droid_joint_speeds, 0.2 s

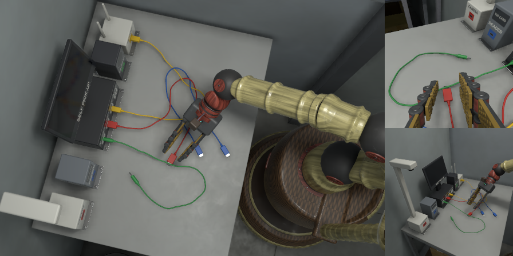R joints 9 -34 64 93 57 58 65, 505 125 92, 31 67 -68, 94 -33 11, 37. Torso joints 28. Camera 393 317 1491, 6 -19 -98, -94 -33 0

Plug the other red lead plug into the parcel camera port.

[0.14, 0.22, 0.22, -0.15, 0.18, 0.26, -0.67, 0.72, 0.000]
